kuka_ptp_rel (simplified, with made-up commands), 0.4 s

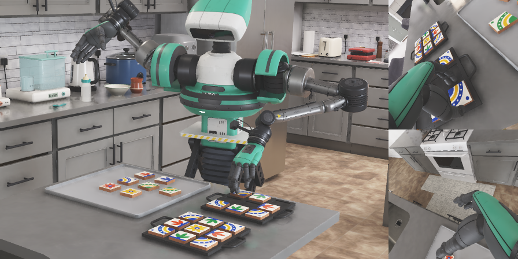R joints 21 122 20 129 -88 83 -24, 415 -318 420, 77 23 -59, 4 -95 -31, 96, tips 15 -12 123, 21 106 124, 4 106 125, -13 107 122, -28 104 102. L joints 72 80 -87 129 47 -52 52, 426 236 39, 1 0 -100, -98 20 -1, 53, tips 15 -13 125, 24 -81 126, 7 -81 125, -10 -42 56, -22 -42 51. Torso joints 324. Base. Camera 2230 836 632, -90 -38 -21, -39 92 3

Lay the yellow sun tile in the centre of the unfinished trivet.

R: PTP_REL {A1 -0.08, A2 -0.01, A3 -0.04, A4 -0.09, A5 -0.05, A6 -0.06, A7 -0.06}
L: PTP_REL {A1 5.74, A2 -10.51, A3 -0.63, A4 -2.46, A5 1.31, A6 -7.88, A7 4.56}
L: GRIP(58.1)
L: SET_ring({ring_x 0.1, ring_y 0.9, ring_z 5.9})
L: SET_little({little_x 0.3, little_y 1.8, little_z 4.9})
